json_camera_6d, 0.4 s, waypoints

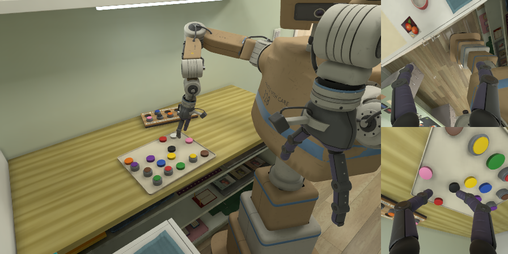R -36 22 1050, -18 79 59, -39 49 -78, 48, tips 0 -32 146, 0 32 147. L 202 92 397, 3 85 52, -17 -51 84, 126, tips 0 75 146, 0 -74 147. Base. Camera 661, -3 -85 -52
{"right": {"position": [-0.036, 0.022, 1.050], "rotation": [0.904, 0.368, -0.216, -0.387, 0.492, -0.780], "gripper": 0.048, "thumb": [0.000, -0.032, 0.146], "index": [0.000, 0.032, 0.147]}, "left": {"position": [0.202, 0.092, 0.397], "rotation": [-0.984, 0.117, -0.132, -0.174, -0.509, 0.843], "gripper": 0.126, "thumb": [0.000, 0.075, 0.146], "index": [0.000, -0.074, 0.147]}, "base": [0.000, 0.000, 0.000]}

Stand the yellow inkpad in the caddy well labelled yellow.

{"right": {"position": [0.007, 0.087, 0.988], "rotation": [0.896, 0.351, -0.274, -0.424, 0.486, -0.764], "gripper": 0.048, "thumb": [0.000, -0.032, 0.146], "index": [0.000, 0.032, 0.147]}, "left": {"position": [0.202, 0.092, 0.396], "rotation": [-0.984, 0.116, -0.133, -0.174, -0.511, 0.842], "gripper": 0.126, "thumb": [0.000, 0.075, 0.146], "index": [0.000, -0.074, 0.147]}, "base": [0.000, 0.000, 0.000]}
